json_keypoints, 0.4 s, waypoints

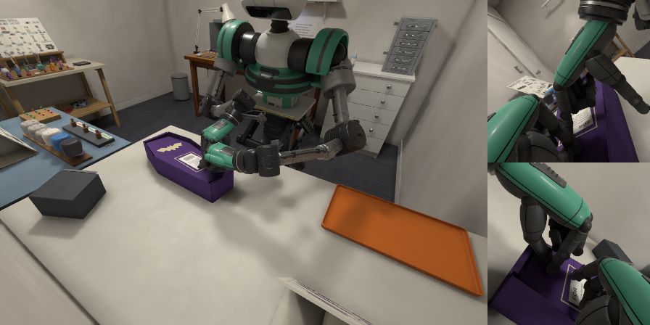R 501 46 847, 25 -3 -97, 96 -14 26, 71, tips 15 -12 123, 19 104 125, 6 44 74, -10 41 66, -21 39 59. L 547 83 861, 6 -50 -87, -1 87 -50, 0, tips 10 -46 120, 20 -44 123, 7 -44 71, -10 -40 63, -21 -39 57. Base. Camera 917 463 1272, -66 -47 -59, -59 80 3
{"right": {"points": [470.4, 49.9, 962.8, 457.2, 52.4, 835.2, 544.4, 39.9, 858.5], "thumb": [14.9, -12.4, 122.9], "index": [18.6, 103.8, 124.6], "middle": [6.1, 43.8, 74.1], "ring": [-9.9, 40.5, 65.8], "little": [-21.1, 39.2, 59.5]}, "left": {"points": [540.3, 142.9, 964.9, 547.0, 91.8, 856.1, 547.2, 74.5, 866.1], "thumb": [10.3, -45.9, 119.7], "index": [20.0, -43.6, 123.2], "middle": [6.6, -43.9, 70.9], "ring": [-9.8, -40.1, 62.6], "little": [-20.7, -39.1, 56.7]}, "base": [0.0, 0.0, 0.000]}

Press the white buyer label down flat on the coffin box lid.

{"right": {"points": [473.2, 18.1, 955.5, 458.1, 20.7, 827.7, 547.3, 7.8, 850.8], "thumb": [14.9, -12.6, 123.5], "index": [16.7, 111.7, 120.8], "middle": [6.1, 43.9, 73.9], "ring": [-10.2, 40.5, 65.2], "little": [-21.5, 39.3, 59.0]}, "left": {"points": [541.0, 141.6, 962.5, 547.9, 92.0, 853.0, 548.2, 74.6, 862.7], "thumb": [15.6, -42.4, 121.2], "index": [19.2, -42.3, 122.2], "middle": [6.6, -44.0, 66.8], "ring": [-9.8, -41.2, 59.6], "little": [-20.7, -40.3, 53.8]}, "base": [0.1, -0.2, -0.001]}
